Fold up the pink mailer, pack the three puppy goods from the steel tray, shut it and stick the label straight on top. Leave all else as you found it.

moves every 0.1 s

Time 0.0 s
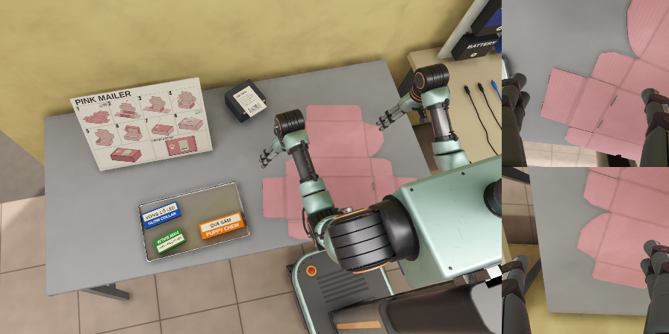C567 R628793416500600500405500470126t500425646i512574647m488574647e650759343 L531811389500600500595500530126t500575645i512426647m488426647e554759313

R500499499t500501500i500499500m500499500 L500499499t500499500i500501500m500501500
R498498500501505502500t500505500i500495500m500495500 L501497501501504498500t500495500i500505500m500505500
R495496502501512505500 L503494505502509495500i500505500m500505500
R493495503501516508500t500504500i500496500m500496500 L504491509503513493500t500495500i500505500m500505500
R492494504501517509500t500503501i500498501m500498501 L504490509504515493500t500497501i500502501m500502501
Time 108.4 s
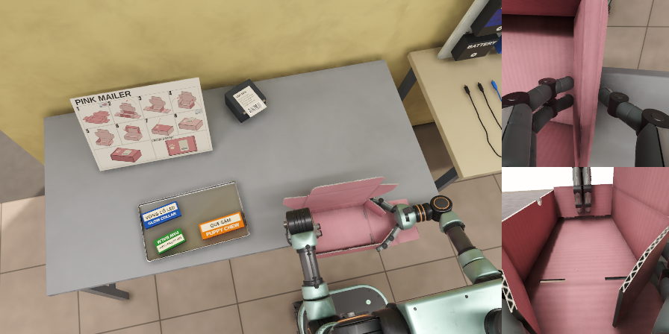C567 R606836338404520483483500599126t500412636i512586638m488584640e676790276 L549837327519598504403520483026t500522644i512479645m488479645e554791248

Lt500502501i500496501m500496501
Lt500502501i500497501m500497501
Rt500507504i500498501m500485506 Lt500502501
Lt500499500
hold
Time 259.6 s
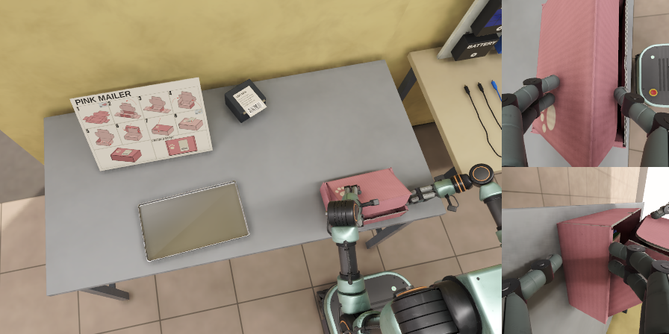C567 R639830356417552481449415488053t500464645i512535647m488535647e706791290 L590812347542583537522530407065t500542645i512463647m488456646e577790252

R509487498 L501513496500500499500
R518473496 L501511495494500498500
R526465494i500500499m500501500 L502509494488500497500m500502501
R530468491i500503500m500503500 L502507494483500496500t500499500
R521479493i500504500 L502508494481499495500m500504501
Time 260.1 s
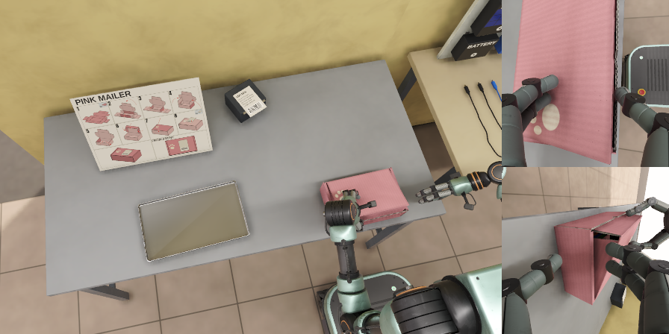C567 R649818354418553481448415488051t500464645i512531646m488532646e718789288 L590817344545585526522517404069t500542645i512462647m488451646e578790254

R508491496 L502508496481500495500m500506500
L501506497487500497500m500507500
Rm500501500 Lm500507500
hold
hold
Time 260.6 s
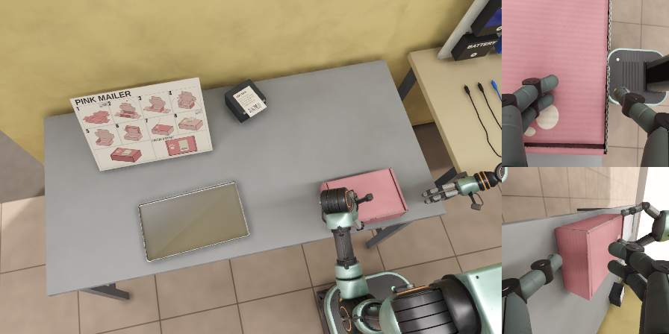C567 R651816353417553481448415488053t500464645i512534646m488534646e721789288 L591820343549587511523499403066t500542645i512462647m488456646e578790262

hold
L500500499
R500500500t500503500i500498500m500497500 L500499499
R500501505500503499500t500504500i500497500 L499487497
R499501510500507498500t500502500i500498500m500498500 L498474496500500499500t500501500i500499500m500501500
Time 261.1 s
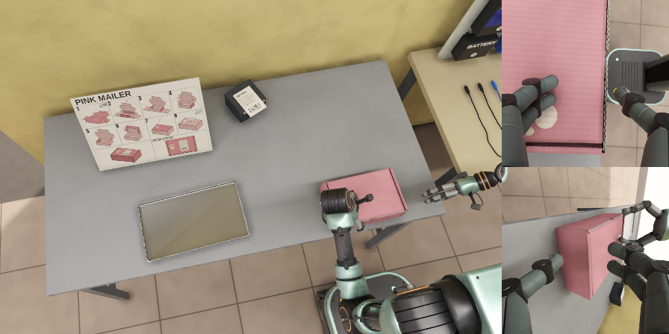C567 R651816354417553482448415489050t500466645i512533646m488533646e721789288 L591818342549587510523498403065t500542645i512462647m488459646e577790261

R499501514499509498500t500503500i500498500m500498500 L500471495505499497500i500496500m500499500
R499501517499509498500t500511498i500492499m500492499 L504477493510498494500m500499500
R499502520500510497500t500505500i500495500m500495500 L508483491514497492500
R499502522500511497500t500502500i500498500m500498500 L511484490516497490500t500501500i500498500m500499500
R500501527500514497500t500509498i500492499m500492499 L512485490516497490500
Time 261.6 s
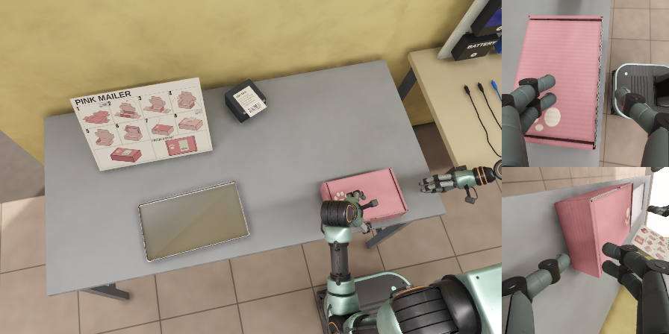C567 R651817364418557495443418499037t500473645i512527646m488527646e720789290 L594806339557578527528513405068t500543645i512458647m488458646e568788249

R500501535500517498500t500502500i500498500m500498500 L513485490517496490500t500501500m500499500
R502500539500519498500t500498501i500500501m500500501 L515486490517496489500
R503499539500520498500i500503501m500503501 L517488489517496489500t500501500i500499500m500499500
R504497538501520499500 L518489489517497490500
R506496538502520500500 L519489489517497490500t500501500i500499500m500499500
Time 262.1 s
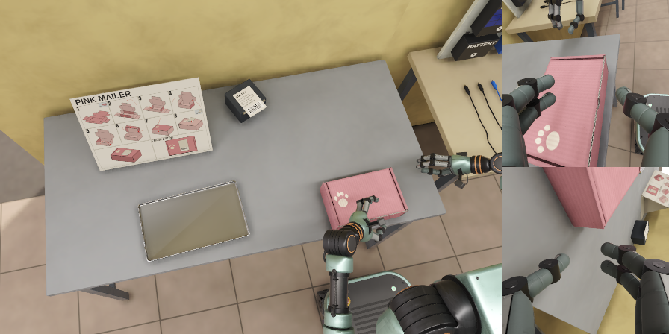C567 R652817385423560522443420519036t500473645i512526647m488526647e717789295 L602799335566555551538535414070t500544645i512457647m488457646e562780226

R507494538502520501500 L520490489517496490500
R508491538502520502500 L521492489516496490500t500501500i500499500m500499500
R508490538503519502500 L522493488516496490500
R509488537504519503500 L522494489516497491500
R510485537505519504500 L515496492511498494500
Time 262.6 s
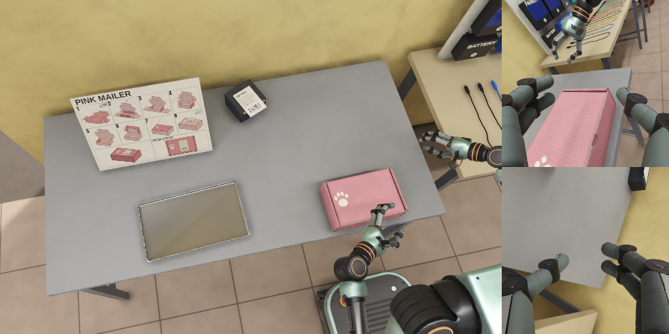C567 R656813406433555549455417533037t500473646i512526647m488526647e714789300 L612795330569525568551550430071t500545645i512456647m488456646e579775211

R510484534505518505500
R506489522503512503500
R502495508501506501500
hold
hold
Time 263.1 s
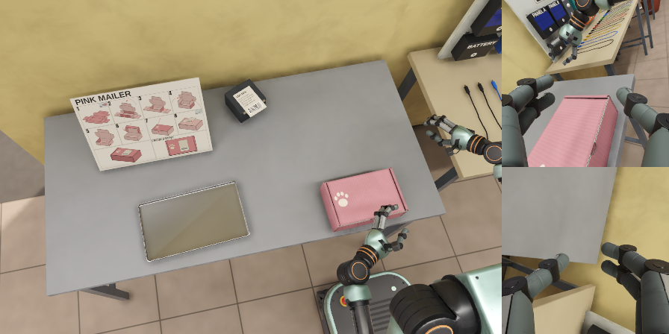C567 R659809416441550563466414537037t500472646i512526647m488526647e713788302 L614794329569521569552551432071t500545645i512456647m488456646e583775210

hold
L501499499
hold
R499499499
hold
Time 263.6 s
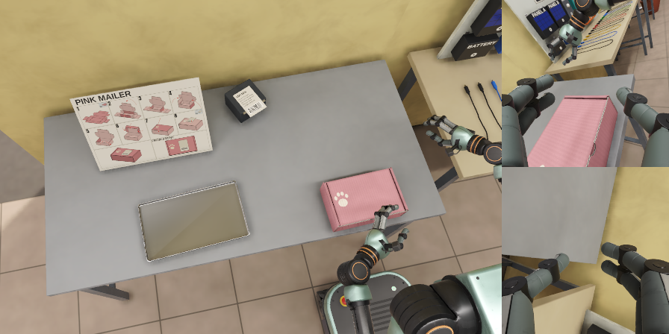C567 R659809416441550563466414537037t500472646i512526647m488526647e712789302 L614794329569521569552551432071t500545645i512456647m488456646e583775210

hold
hold
B500501500
B501506499
B503512498
B505520498
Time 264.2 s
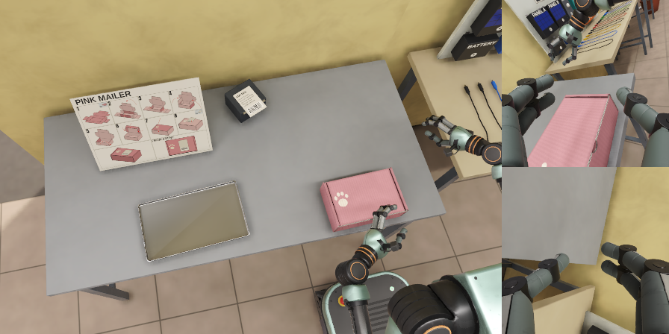C567 R657809416441550563466413537037t500472646i512526647m488526647e710789302 L612794329570521569552551432071t500545645i512456647m488456646e580775210

R497499499 B507527497
B508534496
B509540495
B511545494
B512551493
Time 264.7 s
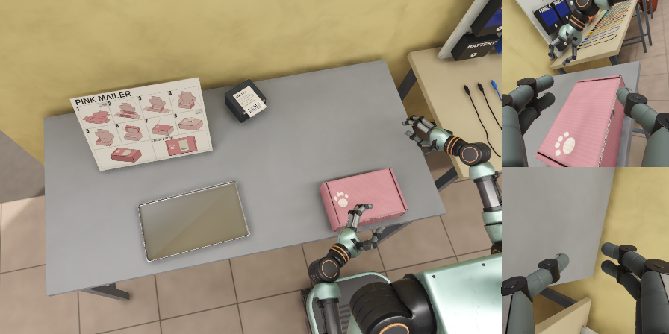C567 R639809415442550564467413537037t500472646i512526647m488526647e692789301 L592794330571521567551551431071t500545645i512456647m488456646e561775211

B514556493
B515561493
B516564492
B516568491
B517569491
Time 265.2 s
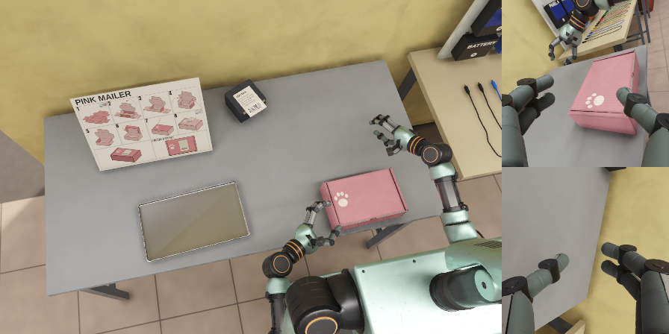C567 R609809416444550566467414538037t500472646i512526647m488526647e660789300 L560794332573521565549551429071t500545645i512456647m488456646e527775214

B517570491
B517572491
B518574491
B518573491
B518572491
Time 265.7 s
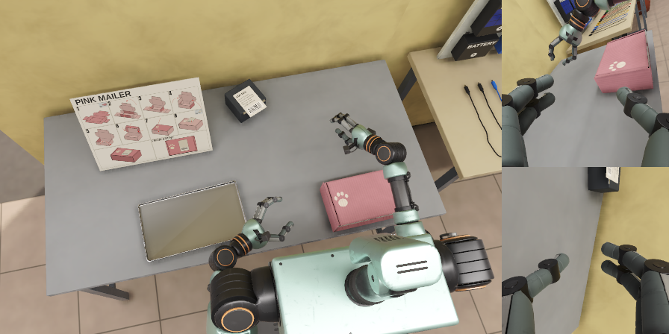C567 R575809418446550568469414539037t500472646i512526647m488526647e623789300 L523794335575521563546551428071t500545645i512456647m488456646e487775219

B517572491
B517568491
B515564492
B515561492
B514557493
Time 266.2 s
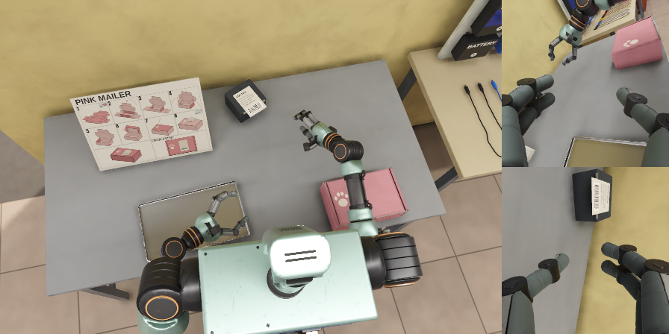C567 R545809420449550569470414540037t500472646i512526647m488526647e588789301 L490794339577521560544551426071t500545645i512456647m488456646e449775224

B513552494
B511546494
B510541494
B508534496
B506529497
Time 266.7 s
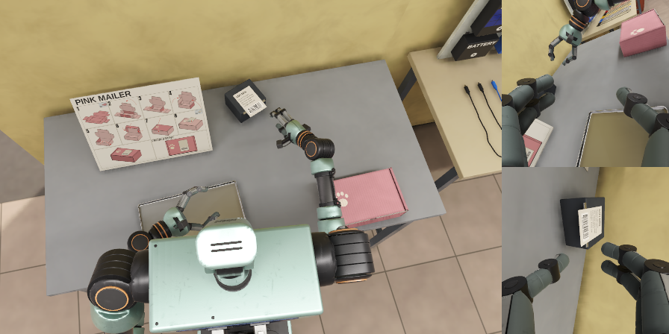C567 R525809423450550570471414541037t500472646i512526647m488526647e565789303 L469794343578521559543551425071t500545645i512456647m488456646e424775229

B505522497
B504515498
B502508499
hold
hold
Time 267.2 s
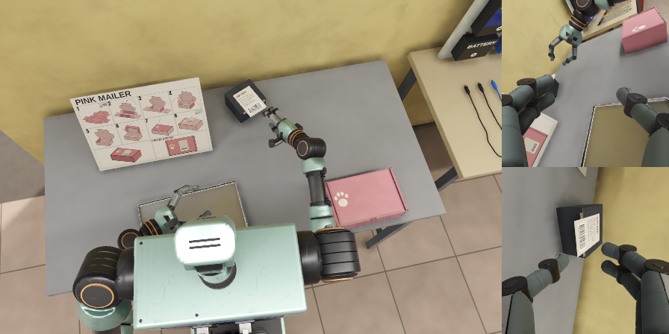C567 R520809423450550571471414541037t500472646i512526647m488526647e558789303 L464794343578521559542551425071t500545645i512456647m488456646e417775230

hold
hold
hold
hold
R500499499
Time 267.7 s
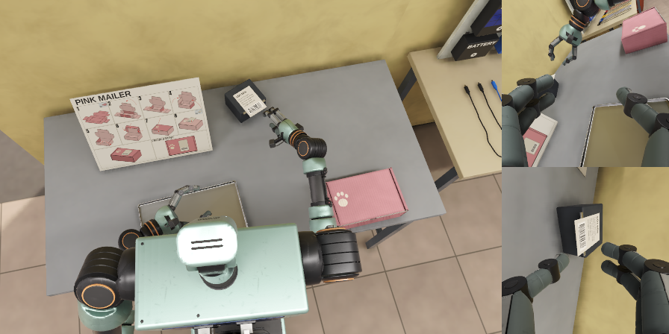C567 R520809423450550571471414541037t500472646i512526647m488526647e558789303 L464794343578521559542551425071t500545645i512456647m488456646e417775230

hold
hold
hold
R495517510504500503500t500501500
R490533521508499505500i500499500m500499500
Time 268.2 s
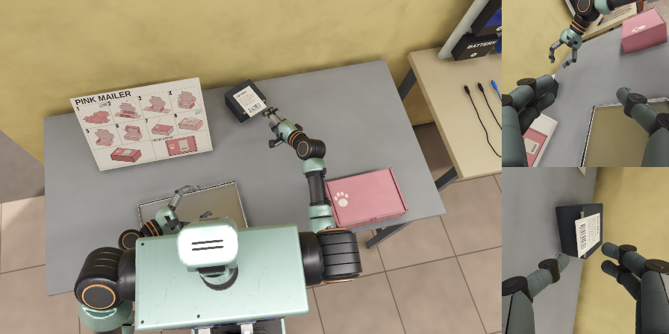C567 R519814426448546572473411538036t500473646i512526647m488526647e557789304 L464794343578521559542551425071t500545645i512456647m488456646e417775230

R488535524508499506500t500504499i500496499m500496499
R489526523506499505500t500503500i500497500m500497500
R489516520504500503500t500504499i500497499m500497499
R488508517t500502500i500498500m500497500
R487504515t500502500m500498500
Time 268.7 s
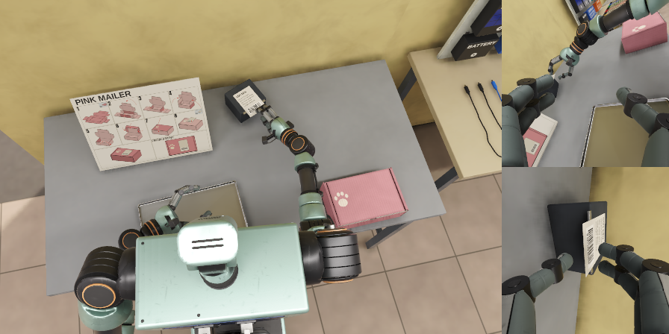C567 R513824437445537575478407530028t500477645i512522646m488522646e550786315 L464794343578521559542551425071t500545645i512456647m488456646e417775230

R488502513t500506499i500495499m500495499
R493501508t500501500i500499500m500499500
R497500503t500505499i500496499m500496499
Rt500497501i500501501m500502501
Rt500502501i500498501m500498501
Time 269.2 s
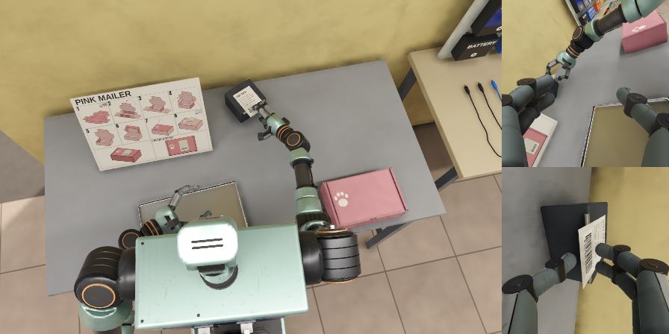C567 R510825441445537575478407530023t500480645i512520646m488520646e548785319 L464794343578521559542551425071t500545645i512456647m488456646e417775230

Rt500503501i500497501m500497501
Ri500495500m500495500
Rt500505500i500495500m500495500
Rt500505500i500495500m500495500
Rt500505500i500495500m500495500
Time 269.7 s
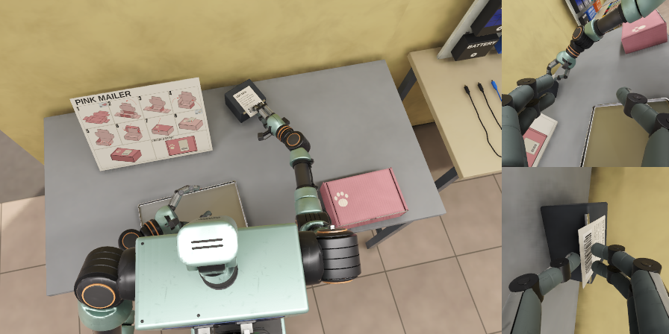C567 R510825441445537575478407530010t500486645i512514647m488514647e548785319 L464794343578521559542551425071t500545645i512456647m488456646e417775230

Rt500505500i500495500m500495500
Rt500505500i500495500m500495500
Rt500505500i500495500m500495500
Rt500505500i500495500m500495500
Rt500502499i500498499m500498499
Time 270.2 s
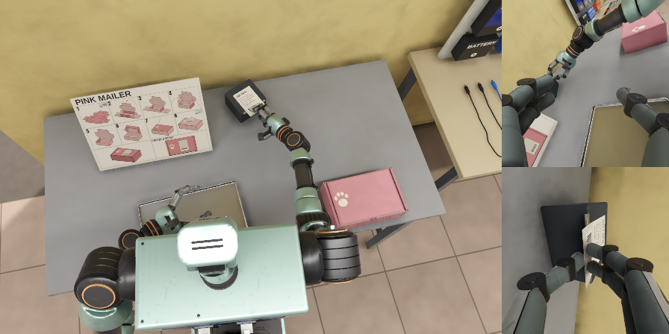C567 R510825440445537575478407530000t500492646i512509647m488508648e548785319 L464794343578521559542551425071t500545645i512456647m488456646e417775230

Rt500506496i500495497m500495497
R500498499t500511494i500492496m500491496
R502491498t500512494i500491496m500490496
R504483495i500491496
R506474491i500491496
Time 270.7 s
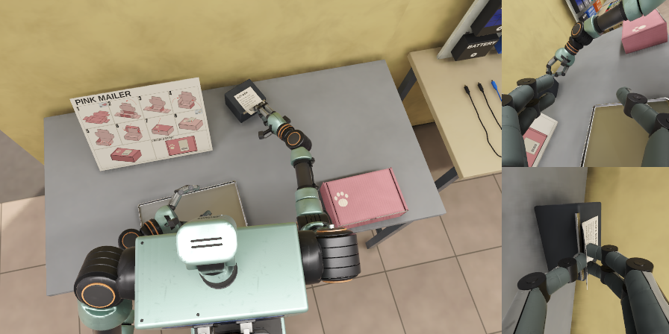C567 R511820440446538575478407530000t500494644i512507646m488507646e548785318 L464794344578521559542551425071t500545645i512456647m488456646e417775230

R508466488i500490496m500491496
R513462487500502500500
R520461485499504501500
R531465481497508502500i500491496
R539471478497512503500
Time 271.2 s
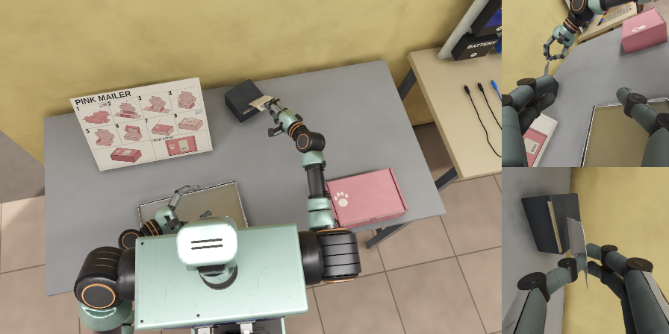C567 R522802432452539578482408535000t500494644i512507646m488507646e556788309 L464794343578521559542551425071t500545645i512456647m488456646e417775230

R543479471498515506500
R540488465499516508500
R535505461500514509500
R528518463501511509500
R517517476501507506500
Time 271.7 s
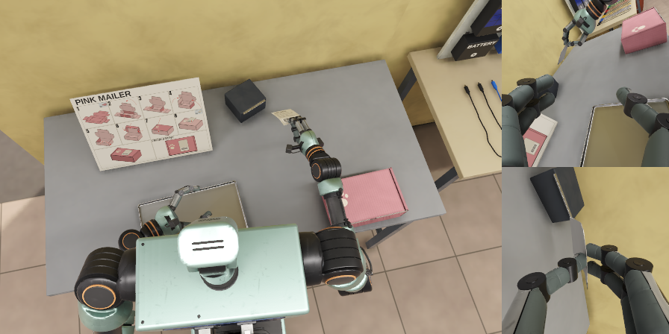C567 R540802414466535587503408538000t500494644i512507646m488507646e573786287 L464794343578521559542551425071t500545645i512456647m488456646e417775230

hold
hold
hold
hold
hold
